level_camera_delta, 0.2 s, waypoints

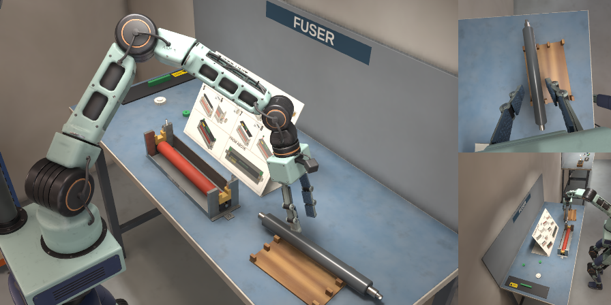R 165 891 899, 24 95 -22, -64 -2 -77, 55. Base. Camera 1013, -1 61 79, 100 2 0

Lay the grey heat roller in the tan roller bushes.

R511521491500510497500 B500500500
